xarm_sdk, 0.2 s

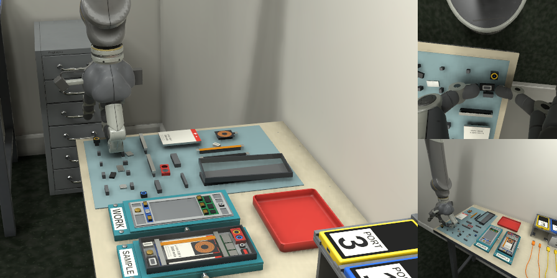R 458 -31 7, 0 0 -100, 13 99 0, 27, tips 0 -26 158, 30 124 157, 0 24 160, -30 125 157. Base. Camera 130 -1182 590, 38 81 -44, 91 -42 1
arm.set_servo_cartesian([457.7, -31.5, 7.1, 180.0, -0.2, 172.4])
arm.set_gripper_position(150)
arm.move_thumb(0.0, -26.0, 158.1)
arm.move_index(30.3, 124.3, 156.9)
arm.move_middle(0.0, 24.2, 160.5)
arm.move_ring(-30.3, 124.8, 156.9)
base.move(0.0, 0.0, 0.0)

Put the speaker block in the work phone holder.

arm.set_servo_cartesian([457.9, -31.4, 7.4, 180.0, -0.2, 172.4])
arm.set_gripper_position(103)
arm.move_thumb(0.0, -19.0, 158.1)
arm.move_index(30.3, 124.4, 156.8)
arm.move_middle(0.0, 18.2, 160.5)
arm.move_ring(-30.3, 125.2, 157.1)
